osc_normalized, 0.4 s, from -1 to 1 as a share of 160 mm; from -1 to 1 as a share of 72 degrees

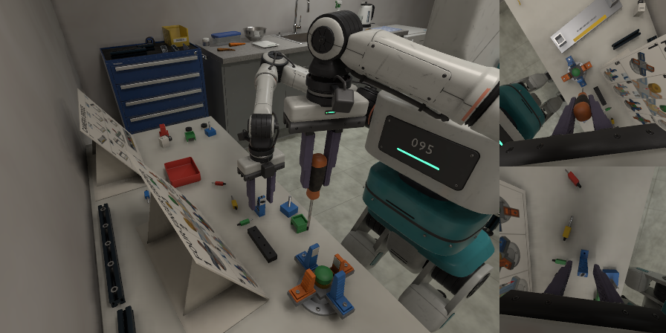R 385 -278 56, 0 0 -100, -100 2 0, 52. L 403 -50 300, 0 1 -100, 93 -37 0, 30. Base. Camera 726 263 636, -40 -71 -57, -86 50 -2

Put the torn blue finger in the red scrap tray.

[0.000, 0.000, 0.000, 0.000, 0.000, 0.000, 0.81, 0.000, 0.000, 0.000, 0.000, 0.000, 0.000, 1.00, 0.000, 0.000, 0.000]
